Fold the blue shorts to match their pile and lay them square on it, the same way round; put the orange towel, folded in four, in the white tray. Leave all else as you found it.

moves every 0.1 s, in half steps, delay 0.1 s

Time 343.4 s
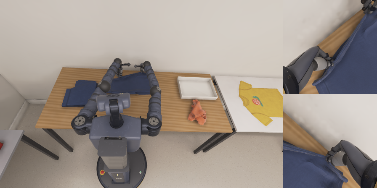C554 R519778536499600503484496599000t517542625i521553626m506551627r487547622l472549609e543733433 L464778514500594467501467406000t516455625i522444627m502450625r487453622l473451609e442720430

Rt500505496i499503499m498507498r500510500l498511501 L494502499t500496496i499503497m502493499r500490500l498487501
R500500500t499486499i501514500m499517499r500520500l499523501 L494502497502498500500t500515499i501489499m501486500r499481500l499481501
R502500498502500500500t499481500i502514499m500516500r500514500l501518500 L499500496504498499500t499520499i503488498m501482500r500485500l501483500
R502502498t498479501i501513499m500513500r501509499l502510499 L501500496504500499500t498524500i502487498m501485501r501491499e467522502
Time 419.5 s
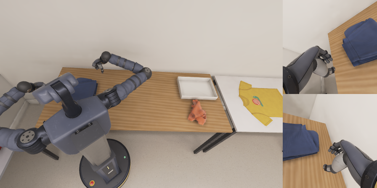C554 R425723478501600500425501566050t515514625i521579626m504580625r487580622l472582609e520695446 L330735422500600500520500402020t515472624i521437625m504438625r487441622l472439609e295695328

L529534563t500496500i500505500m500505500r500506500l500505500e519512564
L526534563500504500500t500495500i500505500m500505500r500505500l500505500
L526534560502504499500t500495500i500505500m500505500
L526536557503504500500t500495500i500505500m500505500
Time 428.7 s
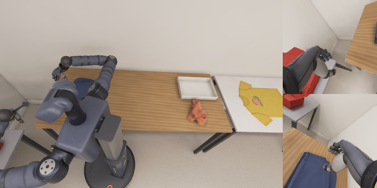C554 R357724444501600500401501510050t515514625i521579626m504580625r487580622l472582609e455694472 L315729361500600500578500438040t515480625i521426626m504426626r488425622l473423609e334691265

B443500500
B438500500
B435500500
B432500501
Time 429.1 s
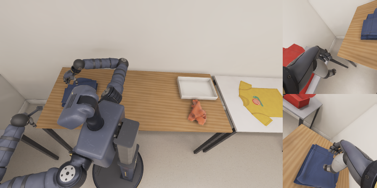C554 R383724437501600500401501510050t515514625i521579626m504580625r487580622l472582609e479694466 L341729354500600500578500438040t515480625i521426626m504426626r488425622l473423609e357691258

B430500501
B429500500
B428500500
L500500500 B428500500
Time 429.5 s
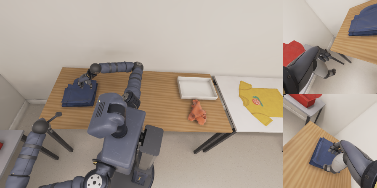C554 R412724429501600500400501510050t515514625i521579626m504580625r487580622l472582609e508694458 L370728346500600500578500438040t515480625i521426626m504426626r488425622l473423609e386691250

B430500500
B432500500
B435500501
B439500501
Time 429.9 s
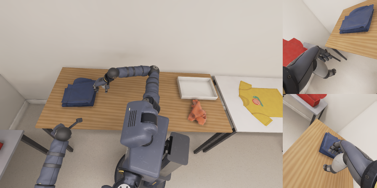C554 R441723421501600500400501510050t515514625i521579626m504580625r487580622l472582609e537694449 L400728338500600500578500438040t515480625i521426626m504426626r488425622l473423609e416691242

R498500500 B443500500
B448500500
B454500500
B460500500
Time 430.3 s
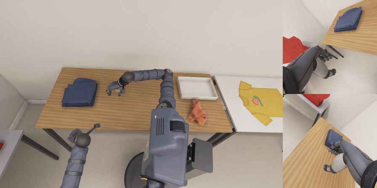C554 R466723414501600500400501510050t515514625i521579626m504580625r487580622l472582609e561694443 L424728331500600500578500438040t515480625i521426626m504426626r488425622l473423609e440691235

B467500500
B474500500
B481500500
B489500500
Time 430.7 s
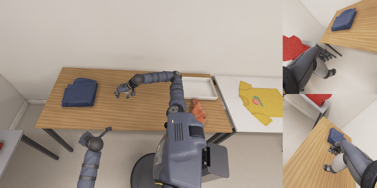C554 R480723410500600500400500510050t515514625i521579626m504580625r487580622l472582609e576694439 L439728327500600500578500438040t515480625i521426626m504426626r488425622l473423609e454691231

hold
B500500495
B500500487
B500500478
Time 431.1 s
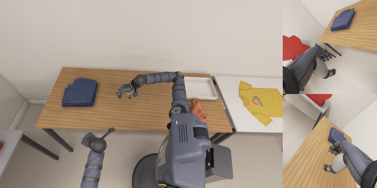C554 R483723409501600500401501510050t515514625i521579626m504580625r487580622l472582609e579694438 L441728326500600500578500438040t515480625i521426626m504426626r488425622l473423609e457691231

L504498502500502502500 B500500471
R504500501 B500500463
L500500502 B500500456
B500500450
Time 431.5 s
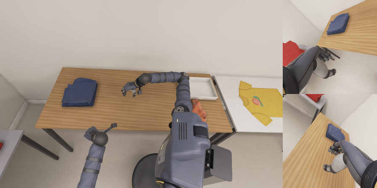C554 R493723416501600500402501518050t515514625i521579626m504580625r487580622l472582609e591694437 L444728337499600500572501431040t515480625i521426626m504426626r488425622l473423609e452692240

R502500502 B500500444
B500500438
B500500433
L503500501 B500500428
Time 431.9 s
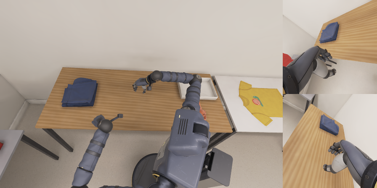C554 R510724426501600500405501532050t515514625i521579626m504580625r487580622l472582609e614693431 L451729355500600500562500421040t515480625i521426626m504426626r488425622l473423609e444691261

B500500424
B500500421
B500500419
R502498499 B500500418
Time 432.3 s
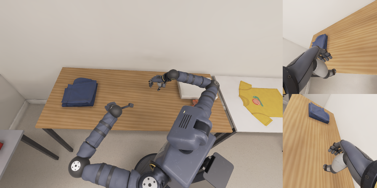C554 R544724437501600500416501555050t515514625i521579626m504580625r487580622l472582609e643693418 L469729383500600500540500408040t515480625i521426626m504426626r488425622l473423609e439692290

B500500417
B500500416
B500500417
B500500419
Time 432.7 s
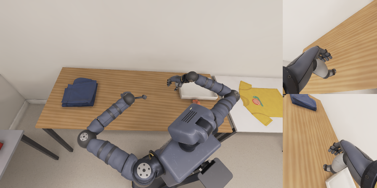C554 R580724439501600500432501574050t515514625i521579626m504580625r487580622l472582609e671693396 L494729405500600500516500401040t515480625i521426626m504426626r488425622l473423609e441692323

B500500421
B500500424
B500500428
B500500432
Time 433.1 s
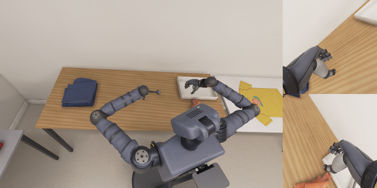C554 R614723432500600499452501588050t515514625i521579626m504580625r487580622l472582609e691693369 L522729420500600500492500400040t515480625i521426626m504426626r488425622l473423609e451692353

B500500437
B500500443
R498500499 B500500450
B500500456
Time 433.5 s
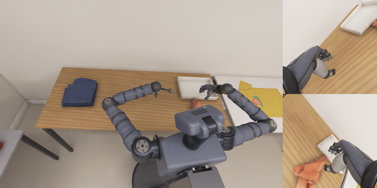C554 R639723421500600499470501595050t515514625i521579626m504580625r487580622l472582609e703693344 L546729427500600500473500404040t515480625i521426626m504426626r488425622l473423609e464691374

B500500463
R498500501 L498500500 B500500471
B500500479
L496500499 B500500487
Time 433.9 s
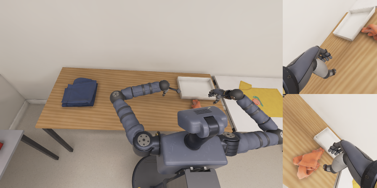C554 R653724413500600499481501598050t515514625i521579626m504580625r487580622l472582609e707694329 L562729429500600501462500407040t515480625i521426626m504426626r488425622l473423609e474691386

R498498502 B500500494
hold
hold
hold
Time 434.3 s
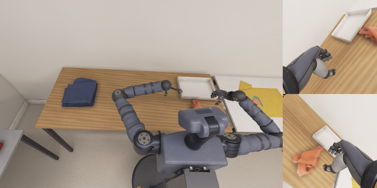C554 R655723411500600499483501599050t515514625i521579626m504580625r487580622l472582609e708694326 L564729429500600501460500408040t515480625i521426626m504426626r488425622l473423609e476692388

hold
E494501
E472503
E444505
E423507
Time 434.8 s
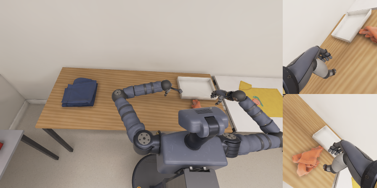C554 R655723411500600499483501599050t515514625i521579626m504580625r487580622l472582609e708694326 L564729429500600501460500408040t515480625i521426626m504426626r488425622l473423609e476692388

E422507
E443505
hold
hold
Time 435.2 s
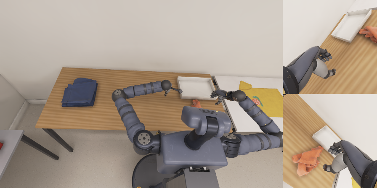C554 R655723411500600499483501599050t515514625i521579626m504580625r487580622l472582609e708694326 L564729429500600500460500408040t515480625i521426626m504426626r488425622l473423609e476692388

hold
hold
hold
hold
R509510494502494502500t500503500i500497500m500498500r500497500l501497500
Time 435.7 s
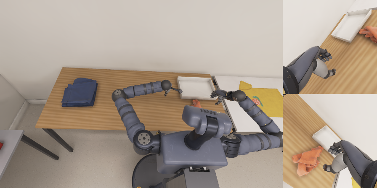C554 R655723411500600499483501599050t515514625i521579626m504580625r487580622l472582609e708694326 L564729429500600500460500408040t515480625i521426626m504426626r488425622l473423609e476692388

R516522488507490503500t500505500i500495500m500495500r500495500l501495500
R519528485509486502500t500505500i500495500r500495500l500495500
R519530483507484505500t500505500i500495500m500495500r500495500l500495500
R517532486507484505500t500501500i500499500m501500500r500496500
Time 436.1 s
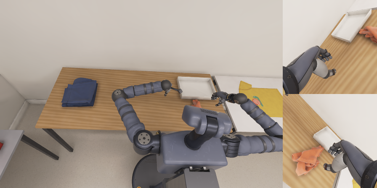C554 R658727409499600503477497597042t515518625i521575626m504575625r487576622l473577609e709687318 L564729429500600500460500408040t515480625i521426626m504426626r488425622l473423609e476692388

R518534488509484504500t500510498i500495499m500498499
R518534488511482504500t500502500i500499500m500498500l500499500
R518536488512482506500t500508499i500495500
R516538490512480506500t500497501i500501501
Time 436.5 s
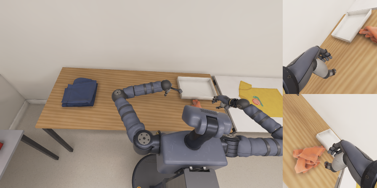C554 R662735407495599509465490593032t515525624i521570625m504573625r488572622l473574609e708678309 L564729429500600500460500408040t515480625i521426626m504426626r488425622l473423609e476692388

R514538491512480506500i500501500
R511540493512478506500
R509540496511478504500
R505538497512478506500
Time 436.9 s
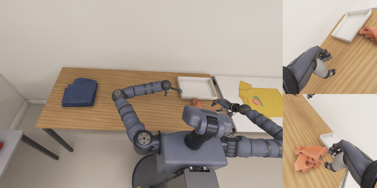C554 R664743405489598516452480585034t515523625i521571625m504572625r488572622l472574609e707676306 L564729429500600500460500408040t515480625i521426626m504426626r488425622l473423609e476692388

R502536498512478506500
R500534500512480506500
R497534503510480508500
R493530506510482508500
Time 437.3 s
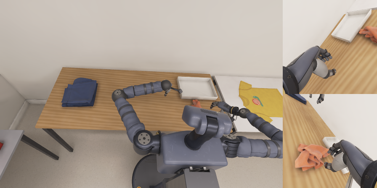C554 R665751405482596522440471575035t515522625i521571625m504572625r488572622l472574609e708682307 L564729429500600501460500408040t515480625i521426626m504426626r488425622l473423609e476692388

R493526506508484506500
R491524506508484506500
R490524508508484506500
R490522508508486506500
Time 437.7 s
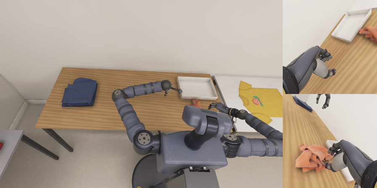C554 R663757406473593525433463565035t515522625i521571625m504572625r488572622l472574609e709687311 L564729429500600501460500408040t515480625i521426626m504426626r488425622l473423609e476692388

R490518508505488505500
R493510506
hold
hold
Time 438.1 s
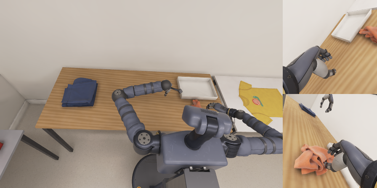C554 R661761408468591526430458558035t515522625i521571625m504572625r488572622l472574609e709690316 L564729429500600501460500408040t515480625i521426626m504426626r488425622l473423609e476692388

hold
hold
R500502500
R500504500
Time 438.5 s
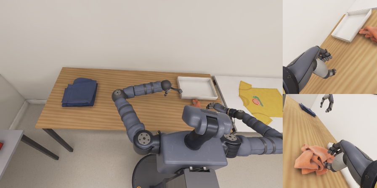C554 R661761408468591526430458558035t515522625i521571625m504572625r488572622l472574609e709690316 L564729429500600501460500408040t515480625i521426626m504426626r488425622l473423609e476692388

hold
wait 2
Rt500506500i500495500m500495500r500494500l500495500
hold
Rt500506500i500495500m500495500r500494500l500495500
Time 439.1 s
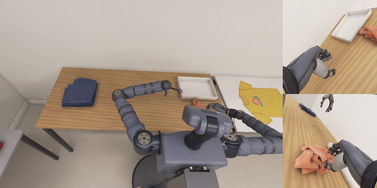C554 R661761408468591526430458558034t515522625i521571625m504572625r488572622l472574609e709690316 L564729429500600501460500408040t515480625i521426626m504426626r488425622l473423609e476692388

Rt500506500i500495500m500495500r500494500l500495500
Rt500505500i500495500m500495500r500494500l500495500
Rt500505500i500495500m500495500r500494500l500495500
Rt500506500i500495500m500495500r500494500l500495500
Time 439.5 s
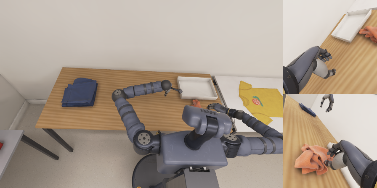C554 R661761408468591526430458558019t515530625i521564626m504565625r487563622l472567609e709690316 L564729429500600501460500408040t515480625i521426626m504426626r488425622l473423609e476692388

Rt500505500i500495500m500495500r500494500l500495500
Rt500506500i500494500m500495500r500494500l500495500
Rt500506500i500494500m500495500r500494499l500495500
Rt500506500i500494500m500495500l500495500
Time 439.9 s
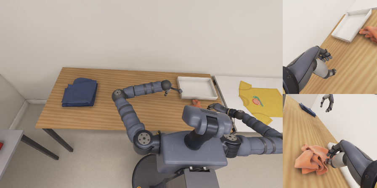C554 R661761408468591526430458558005t515537625i521557626m504558625r487555622l472560609e709690316 L564729429500600501460500408040t515480625i521426626m504426626r488425622l473423609e476692388

Ri500495500m500495500r500498500l500495500
Rt500505498i500496499m500499500
Rt501516494i500490496m500496498
Rt501517493i499490496
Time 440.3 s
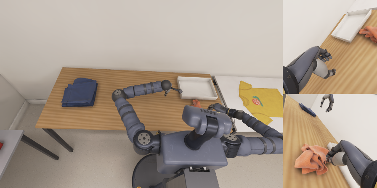C554 R661761408468591526430458558000t515541625i521553626m504552625r487551622l472554609e709690316 L564729429500600500460500408040t515480625i521426626m504426626r488425622l473423609e476692388

Rt501512496i499492497m500497499
Rt501503499i499496499m501500500
Ri500496499m501500500
Rt501502499i500496499
Rm499500500
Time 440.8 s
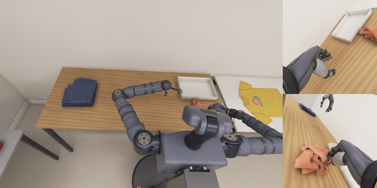C554 R661761408468591526430458558000t515543624i521553626m505552625r487551622l472553609e709690316 L564729429500600500460500408040t515480625i521426626m504426626r488425622l473423609e476692388

hold
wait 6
Ri500498499
hold
hold
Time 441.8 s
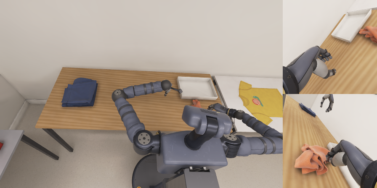C554 R661761408468591526430458558000t514542624i521551626m504552625r487551622l472553609e709690316 L564729429500600501460500408040t515480625i521426626m504426626r488425622l473423609e476692388

R498492500
R496486501
R496480499t501504498
R496478499
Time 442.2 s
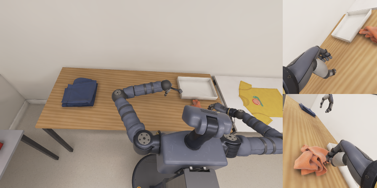C554 R661759408468591526430458558000t514541625i521550625m504552625r487551622l472553609e709690316 L564729429500600500460500408040t515480625i521426626m504426626r488425622l473423609e476692388

R496476499
R494474501t501505498
R494474501
R496476501i501501500
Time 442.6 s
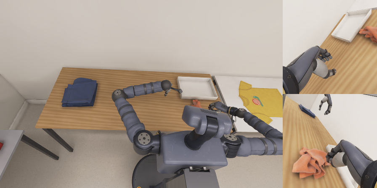C554 R659754408468591526430458558000t514541624i521550625m504552625r487551622l472553609e709689314 L564729429500600500460500408040t515480625i521426626m504426626r488425622l473423609e476692388

R496480499
R496484499
hold
hold
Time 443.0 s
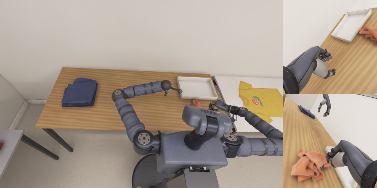C554 R659750408468591526430458558000t514541624i522549625m504552625r487551622l472553609e709687312 L564729429500600501460500408040t515480625i521426626m504426626r488425622l473423609e476692388

R500500500t500504499
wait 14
Rt501505498
hold
hold
hold
hold
Rt501504499
hold
hold
hold
R496498501500498500500
R493496504502496500500
R485494507502494500500
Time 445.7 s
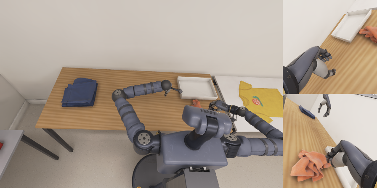C554 R658750408467591526429458557000t514541624i522549625m504552625r487551622l472553609e709688313 L564729429500600501460500408040t515480625i521426626m504426626r488425622l473423609e476692388

R477492509502490500500
R472490510502486500500
R466490512504484499500
R460488513504482501500
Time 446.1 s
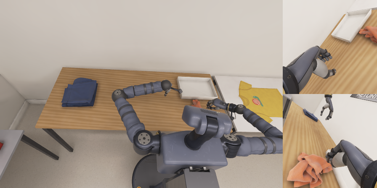C554 R653748410466591525425458550000t514541624i522549625m504552625r487551622l472553609e709689316 L564729429500600501460500408040t515480625i521426626m504426626r488425622l473423609e476692388

R456486512506482501500
R454484512506480501500
R454482512507480503500
R454484512507482505500
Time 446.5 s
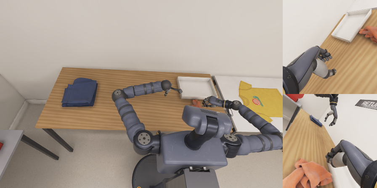C554 R643745413462589524418455537000t514541624i522549625m504552625r487551622l472553609e708693323 L564729429500600501460500408040t515480625i521426626m504426626r488425622l473423609e476692388

R457484512507482505500e492536526
R461484509507484505500e486580520
R469488507506486507500e484586512
R477484509508490508500e481584508
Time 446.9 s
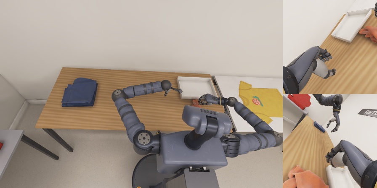C554 R634742415456587523416451524000t514541624i522549625m504552625r487551622l472553609e707700329 L564729429500600500460500408040t515480625i521426626m504426626r488425622l473423609e476692388

R490486508508494506500e480570504
R499490506506498507500e481562496
R511496502504502507500e479562488
R520500500503506505500e477562481
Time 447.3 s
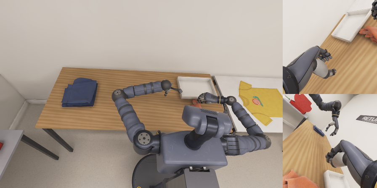C554 R632740416451584525418446519000t514541624i522549625m504552625r487551622l472553609e703717329 L564728429500600501460500408040t515480625i521426626m504426626r488425622l473423609e476691388

R531506499501510504500e476560477
R540512497499512504500e475556473
R547516491497514505500e476550466
R555518488497516503500e475546463
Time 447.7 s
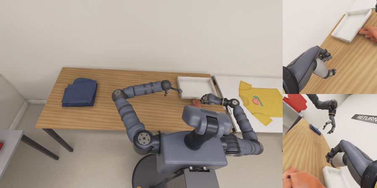C554 R640741416449581529422442525000t514541624i522549625m504552625r487551622l472553609e698730324 L564729429500600500460500408040t515480625i521426626m504426626r488425622l473423609e476692388

R558522483494518501500e477540462
R557524479494518501500e479534462
R554526478492516502500e479528462
R552526476492516500500e480522466
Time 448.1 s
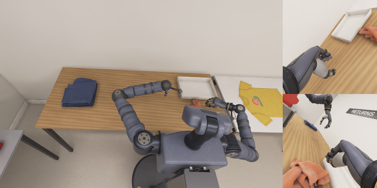C554 R652746412452581532427442537000t514541624i522549625m504552625r487551622l472553609e692739316 L564729429500600500460500408040t515480625i521426626m504426626r488425622l473423609e476692388

R548524475494516499500e482518467
R540520477494512499500e486516472
R533516480494510499500e489510480
R524512487496508499500e495506485
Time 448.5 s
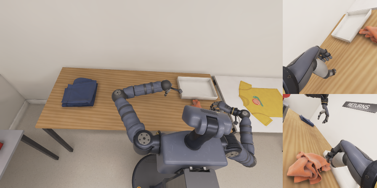C554 R662751407455583533432444548000t514541624i522549625m504552625r487551622l472553609e688743308 L564729429500600500460500408040t515480625i521426626m504426626r488425622l473423609e476692388

R514508491e496504491
hold
hold
R500500500
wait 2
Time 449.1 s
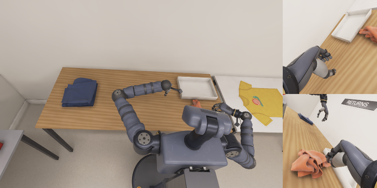C554 R665753406456584533433445550000t514541624i522549625m504552625r487551622l472553609e687744306 L564729429500600501460500408040t515480625i521426626m504426626r488425622l473423609e476692388

R498504500t500500499i501506501m500503500r500503500l500503500
R498510500498500500500t500490501i501513502m500511501r500511500l499509501
R498514500t500481500i501522502m500513500r500515500l500516500
R498516502t501481500i500521500m500513500r500517500
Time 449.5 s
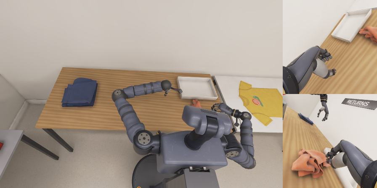C554 R665754406456584532433445551006t513536624i522555627m504559625r487557622l471559610e687744306 L564729429500600501460500408040t515480625i521426626m504426626r488425622l473423609e476692388

R498516502t501488500m500510500
R497516503t501496500i499506498l501507500
R495518503r500502500
R495520503i499500500
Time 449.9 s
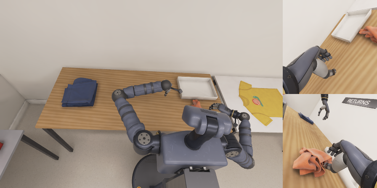C554 R664758406456584532433445551036t514521624i522573626m504571625r487571622l472572610e686746306 L564729429500600501460500408040t515480625i521426626m504426626r488425622l473423609e476692388

R495520505
R493518506500502500500t500501500i500499500
R493518506
R491520506
